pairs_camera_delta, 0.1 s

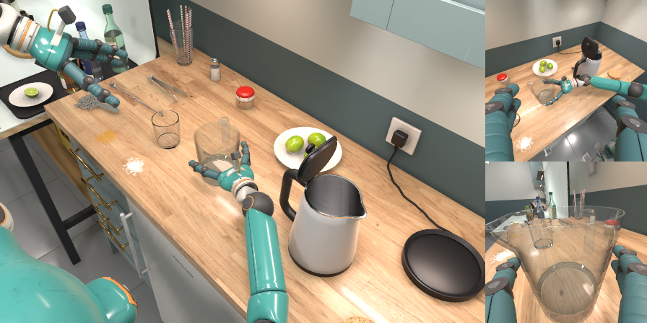R -61 -13 1118, -41 -50 76, 91 -29 30, 126, tips 0 -75 145, 12 74 147, -12 74 147. L -243 -160 796, 80 34 48, 13 69 -71, 126, tips 0 75 146, 12 -74 146, -12 -74 147. Camera 847, 0 -72 -69

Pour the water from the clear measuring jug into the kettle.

R: position x=+0 y=+0 z=+0 rotation rx=+0.0 ry=+0.1 rz=+0.1 thumb thumb_x=+0 thumb_y=+5 thumb_z=+0 index index_x=+0 index_y=-4 index_z=+0 middle middle_x=+0 middle_y=-4 middle_z=+0 | L: position x=+0 y=+0 z=+0 thumb thumb_x=+0 thumb_y=+0 thumb_z=+0 index index_x=+0 index_y=+0 index_z=+0 middle middle_x=+0 middle_y=+1 middle_z=+0
